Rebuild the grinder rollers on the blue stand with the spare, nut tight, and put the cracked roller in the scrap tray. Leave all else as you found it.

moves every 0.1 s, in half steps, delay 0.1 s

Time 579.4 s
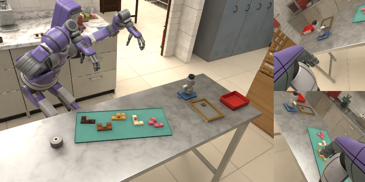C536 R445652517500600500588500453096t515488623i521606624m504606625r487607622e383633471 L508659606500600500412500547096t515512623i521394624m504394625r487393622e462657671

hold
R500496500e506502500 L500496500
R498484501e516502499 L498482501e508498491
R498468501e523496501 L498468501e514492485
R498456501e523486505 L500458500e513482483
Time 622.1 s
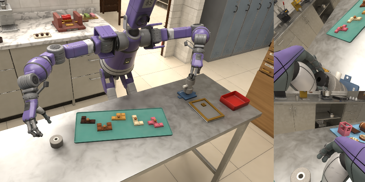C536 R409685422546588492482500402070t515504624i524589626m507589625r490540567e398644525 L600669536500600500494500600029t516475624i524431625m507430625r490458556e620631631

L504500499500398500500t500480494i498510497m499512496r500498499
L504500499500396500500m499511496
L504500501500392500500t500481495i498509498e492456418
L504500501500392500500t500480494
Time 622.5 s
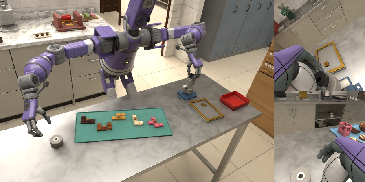C536 R409685422546588492482500402070t515504624i524589626m507589625r490540567e398644525 L600669536499600500434499575029t516475624i524432625m506431625r490456555e620625623

L503500501500392500500t501478493i499510497m500511496e478458400
L503500501502394499500
L503500501502394499500t500478494i499509498m500510497e469470411
L503500501502396499500e458458423
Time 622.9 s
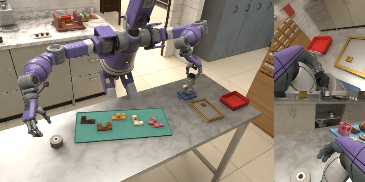C536 R409685422546588492482500402070t515504624i524589626m507589625r490540567e398644525 L600669535500600499400499494029t516476624i524433625m507431625r490456555e614615598

L501500504502394499500t501476493m499510497e455456433
L501500504502414499500t501486497i499504499m500506499e463466451
L501500502501460502500t500499500i500500499m500501500
Lt500501500i500499500m500499500
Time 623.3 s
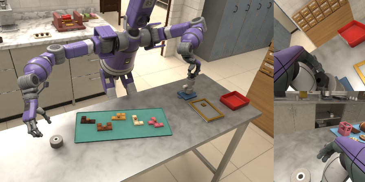C536 R409685422546588492482500402070t515504624i524589626m507589625r490540567e398644525 L600669535501600500419501441030t515476625i524433625m507431625r490456555e607609589

Lt501501500i500498500m500498499
L500502500t501501499i500497500m500497499
Lt500501500i500497500m500497500
Lt500504499i500495500m500495500r500502503
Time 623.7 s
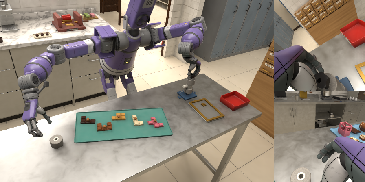C536 R409685422546588492482500402070t515504624i524589626m507589625r490540567e398644525 L600669536500600500420500440036t516480624i524430625m507428625r490456555e606609588

Lt499503500r500503506
Li500496500m500497500r500502507
L500500500500504500500r500502506
L500500500500538500500r500501505
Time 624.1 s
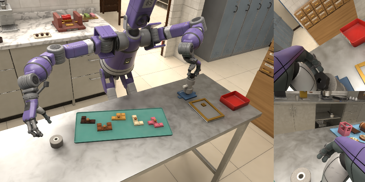C536 R409685422546588492482500402070t515504624i524589626m507589625r490540567e398644525 L600669536500600500419500441043t515483624i524425625m507425625r490459562e607609589

L500500500500576500500t500499500e517496545
L501500502500592500500
L499498503500596500500
L498500501500598500500
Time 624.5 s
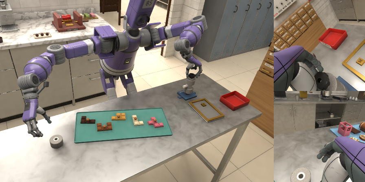C536 R409685422546588492482500402070t515504624i524589626m507589625r490540567e398644525 L600669536500600500400500501043t515482624i524424625m507424625r490460566e612610601

L499500498500598500500e542560583
L500500500500598500500e541580586
L503500501501594502500t500498500i500501500m500502500
L503500501501596502500t500495500i500504500m500504500
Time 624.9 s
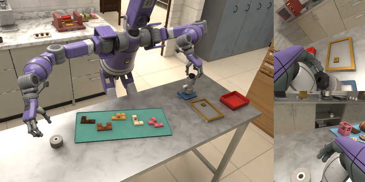C536 R410685422546588492482500402070t515504624i524589626m507589625r490540567e398644525 L600669536500600501421500561043t515482624i524424625m507425625r490460566e618620614

L500500500498598501500m500504500
L500502500498596501500t500495500i500504500m500504500
L500500500501594502500t500496500i500504500m500504500
L502500499501562502500t500496500m500504500
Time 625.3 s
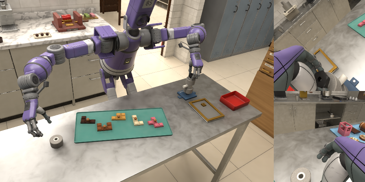C536 R410685422546588492482500402070t515504624i524589626m507589625r490540567e398644525 L600669536500600501490499599033t515477624i524429625m507429625r490460566e620631631

Lt500495499i499501500m500502499
L500500500500482500500t501478494i498509498m499509497r500499498
L498500501500452500500t503463485i498517495m499516493r500500497
L500498500500438500500t505458481i498521494m499520492e498478482
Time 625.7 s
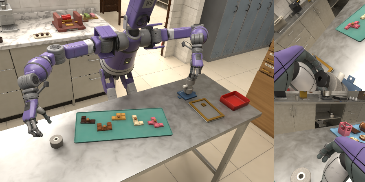C536 R409685422546588492482500402070t515504624i524589626m507589625r490540567e398644525 L600669536500600501484499599029t514475624i524430625m506431625r490459564e620631630

L499498498500436500500i498521493r500500497
L499496498500436500500t507459481i497522493m499521492r500500497
L499496498500436500500
L501496497499436498500r500500497
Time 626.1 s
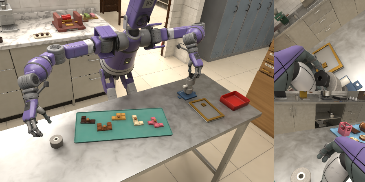C536 R410685422546588492482500402070t515504624i524589626m507589625r490540567e398644525 L600669536499600501445499583027t513474624i525431625m505433625r490460561e620627626

L501496497499436498500e492468444
L501496497500436500500t508458480m501517492r500499497
L501494497500434500500
L501494496500434500500
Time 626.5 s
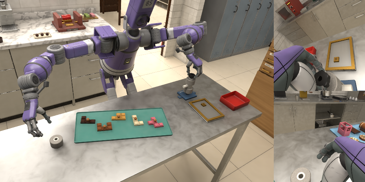C536 R409685422546588491482500402070t515504624i524589626m507589625r490540567e398644525 L600669536499600500410499543027t514474624i525431625m505434625r490459557e618621611

L501494496499434498500r500499499e481474437
L501496497501434497500
L503496497502438499500e479476448
L503498497500460500500i495522492r500499499
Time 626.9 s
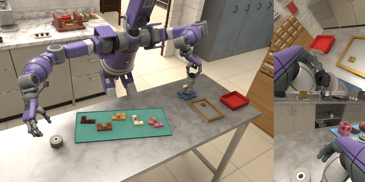C536 R409685422546588491482500402070t515504624i524589626m507589625r490540567e398644525 L600668536500600500400500502026t514474624i526431625m506434624r490458556e615617602

L503498497
L503498497500496500500
hold
hold
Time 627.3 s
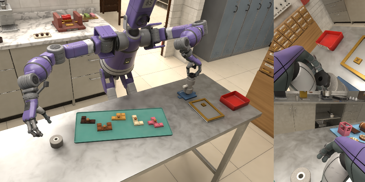C536 R409685422546588492482500402070t515504624i524589626m507589625r490540567e398644525 L600668536499600500400499490027t514474624i524431625m505434624r490457556e613615598

L503484497
L504466499
L515456506499504498500
L526460517500508500500t504464485i498520494m500513495
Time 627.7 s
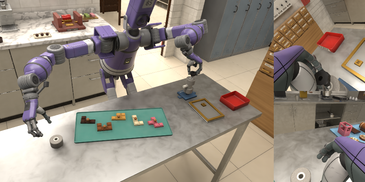C536 R409685422546588492482500402070t515504624i524589626m507589625r490540567e398644525 L601662536500600500400500491027t517474624i523430625m505434624r490457556e613614599

L549476532500514500500t503470489i498518495m501510496e514502563
L567496545500522500500t502470489e522520587
L581514553500528500500t502468487i497519494m501512495e525540603
L583528555500530500500t503464484i497521493m500514494
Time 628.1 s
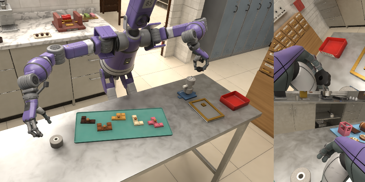C536 R409685422546588492482500402070t515504624i524589626m507589625r490540567e398644525 L614660545499600500400499506027t517474624i524430625m506433624r490457556e618618617

L581542553500530500500t503460482i496523492m500516493
L578554550500528500500t503459481i496525492m500517493
L573560550499528498500
L573562548499528498500
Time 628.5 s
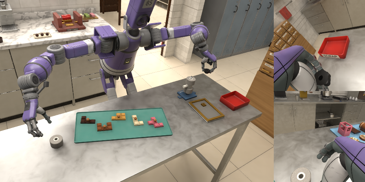C536 R409685422546588492482500402070t515504624i524589626m507589625r490540567e398644525 L632672556499600500404499528027t516473624i524430625m506433624r490457556e619632638

L572560546500528500500
L573562548500528500500
L573562548499526498500
L570562546499526498500
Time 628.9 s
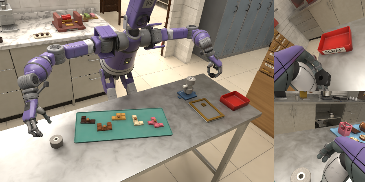C536 R409685422546588492482500402070t515504624i524589626m507589625r490540567e398644525 L648685566499600500412499547027t516473624i524430625m506433624r490457556e615643653

L556562536500522500500
L537560524500516500500
L518556511
L506550504
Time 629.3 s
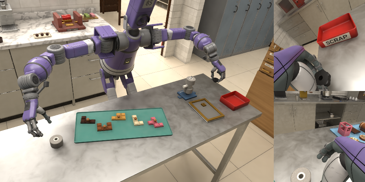C536 R410685422546588492482500402070t515504624i524589626m507589625r490540567e398644525 L657698572499600500419499558027t516473624i524430625m506433624r490457556e612646658

L500536500t503461483i497523492m499516494
L500522500t502471490i497517495m500511496
L498510501t501489498i499507499m500504499
L500504500t501500500i499500500m501500500
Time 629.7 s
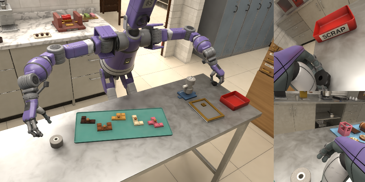C536 R410685422546588492482500402070t515504624i524589626m507589625r490540567e398644525 L657704572500600500418500558027t515474624i525430625m506433625r490457556e612646657

Lt501501500i500499500m500499500
Lt500501500i500498500m500498500
Lt500501500i500498500m500498500
Lt500505500i499495500m500495500r500500501
Lt500509499i499492499m500491500r500501505
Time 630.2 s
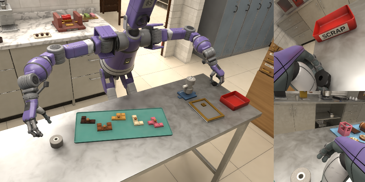C536 R409685422546588492482500402070t515504624i524589626m507589625r490540567e398644525 L657704572500600500418500558033t516477625i525427626m506430625r490457556e612646657

Lt499507500i499494500m500493500r500503506
Lt499503500i500499500m500497500r500503507
Li500502500r500501505
Lr500500504
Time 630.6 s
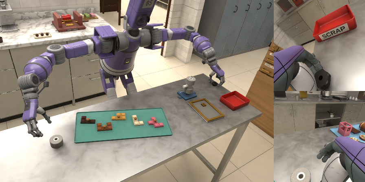C536 R409685422546588492482500402070t515504624i524589626m507589625r490540567e398644525 L657704572500600500418500558048t515484624i524421626m506423625r490460562e612646657

hold
hold
L498482501t500505500i500495500m500494500r500500501
L497462499t500511500i500490500m500489500
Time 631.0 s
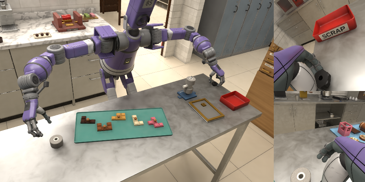C536 R410685422546588492482500402070t515504624i524589626m507589625r490540567e398644525 L657702572500600500418500558047t515484624i524422625m506423625r490460566e612646658

L492442496500502500500t500511500i500489500m500488500
L484430489500504500500t500508500
L460432473500510500500
L438440459500514500500
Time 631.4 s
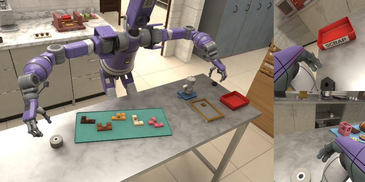C536 R410685422546588492482500402070t515504624i524589626m507589625r490540567e398644525 L652688569500600500421500561069t515495625i524411625m506411625r490460566e612645657

L427446452502516499500
L422446448501518502500
L422446448501518502500
L420444448500518500500
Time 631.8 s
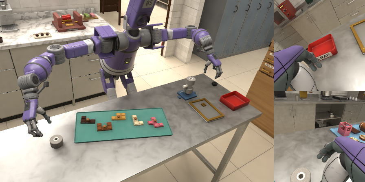C536 R409685422546588492482500402070t515504624i524589626m507589625r490540567e398644525 L636677558500600500429500570070t515496624i524411625m506411625r490460566e616641651

L420444448500518500500
L422448450501518502500e513462449
L419454447501518502500
L417462445500518500500
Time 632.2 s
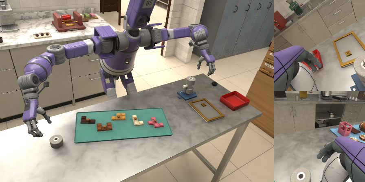C536 R410685422546588492482500402070t515504624i524589626m507589625r490540567e398644525 L620666549500600500438500579070t515496624i524411625m506411625r490460566e618635642

L419480447500518500500
L424498449500516500500
L444526464499510503500
L468546481499506503500t500497500i500503500m500503500
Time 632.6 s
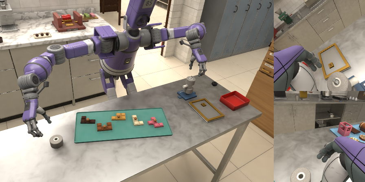C536 R409685422546588492482500402070t515504624i524589626m507589625r490540567e398644525 L602664537500600501449500586070t515496624i524411625m506411625r490460566e620628626

L487556492t500495500i500505500m500505500
L497556497i500505500m500505500e503512501
L500544500t500496500i500505500m500505500
L501528502t500496500i500505500m500505500
